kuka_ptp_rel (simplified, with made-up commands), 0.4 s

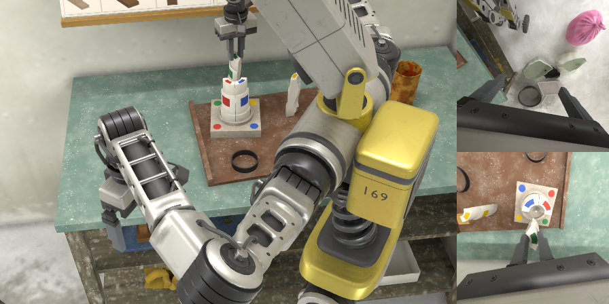R joints 96 59 -106 73 97 -80 51, 503 -420 236, 1 2 -100, 62 78 2, 20. L joints 20 117 3 127 125 -93 33, 270 343 433, 0 0 -100, 0 100 0, 110. Torso joints 481. Base. Camera -193 820 1216, 36 -62 -70, -87 -49 -2

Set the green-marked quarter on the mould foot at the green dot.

R: PTP_REL {A1 -1.60, A2 -1.81, A3 0.59, A4 -4.54, A5 6.52, A6 1.89, A7 31.27}
R: GRIP(10.3)
L: PTP_REL {A1 0.00, A2 -0.03, A3 -0.05, A4 0.04, A5 -0.06, A6 0.04, A7 0.02}
